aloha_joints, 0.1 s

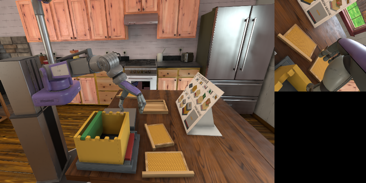R joints 46 101 156 13 -72 -50, 570 -483 189, -14 -22 -96, 99 -4 -13, 68, tips 15 6 122, 21 89 123, 4 89 123, -12 89 120, -28 90 104. Torso joints 696. Base. Camera 549 -1034 494, 8 93 -37, 99 -10 -3
[0.799, 1.762, 0.156, 0.221, -1.249, -0.865, 0.73, 0.015, 0.006, 0.122, 0.021, 0.089, 0.123, 0.004, 0.089, 0.123, -0.012, 0.089, 0.120, -0.028, 0.090, 0.104, 0.696, 0.000, 0.000, 0.000]

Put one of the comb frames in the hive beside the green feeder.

[0.739, 1.715, 0.179, 0.226, -1.174, -0.848, 0.95, 0.015, -0.006, 0.122, 0.021, 0.100, 0.120, 0.004, 0.101, 0.123, -0.012, 0.100, 0.119, -0.028, 0.098, 0.101, 0.696, 0.000, 0.000, 0.000]
